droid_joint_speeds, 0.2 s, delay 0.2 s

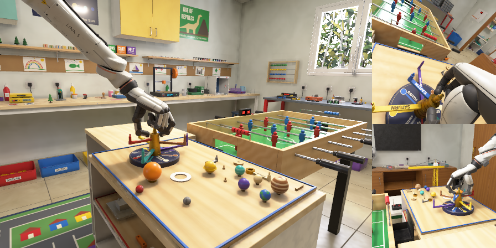R joints -12 18 114 -63 33 78, 657 50 872, 3 1 -100, 87 -49 2, 18, tips 25 39 154, 25 94 156, 9 64 89, -14 61 79, -31 59 72. Torso joints 452. Base. Camera 292 -677 1101, 56 80 -21, 82 -57 2

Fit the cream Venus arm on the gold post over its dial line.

[0.01, -0.04, -0.01, 0.06, 0.03, -0.09, 0.86, 0.000, 0.000, 0.000, 0.000, 0.000, 0.000, 0.000, -0.001, 0.026, 0.000, -0.011, 0.028, 0.004, -0.010, 0.025, 0.000, 0.000, 0.000, 0.00]
